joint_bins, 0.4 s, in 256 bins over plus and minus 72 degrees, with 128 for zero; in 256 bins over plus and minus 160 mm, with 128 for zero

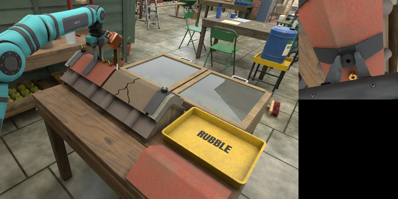R joints -21 28 63 0 89 114, 872 312 199, 0 0 -100, 100 -5 0, 29. Base. Camera 216 -544 618, 68 49 -55, 62 -78 6

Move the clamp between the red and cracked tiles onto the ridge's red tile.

128 128 128 128 128 128 102 128 128 128
